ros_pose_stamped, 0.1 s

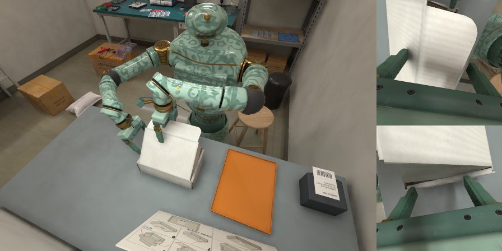R 570 -95 883, -5 48 -88, 100 9 0, 87. L 519 3 979, 1 -1 -100, -100 -9 -1, 110. Base. Camera 896 297 1534, -58 -30 -75, -44 90 -3
right_pose: {position: {x: 0.5701, y: -0.0946, z: 0.8831}, orientation: {x: -0.652, y: -0.716, z: -0.167, w: 0.184}}
right_gripper: {position: 0.0873}
left_pose: {position: {x: 0.5187, y: 0.0033, z: 0.9787}, orientation: {x: 0.739, y: -0.674, z: 0.005, w: 0.001}}
left_gripper: {position: 0.1099}
base: {forward: 0.0000, left: 0.0000, turn_left: 0.000}

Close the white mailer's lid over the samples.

right_pose: {position: {x: 0.5702, y: -0.0944, z: 0.8758}, orientation: {x: -0.652, y: -0.718, z: -0.163, w: 0.179}}
right_gripper: {position: 0.0877}
left_pose: {position: {x: 0.5048, y: 0.0018, z: 0.9640}, orientation: {x: 0.738, y: -0.673, z: -0.031, w: 0.038}}
left_gripper: {position: 0.1019}
base: {forward: 0.0000, left: 0.0001, turn_left: 0.000}
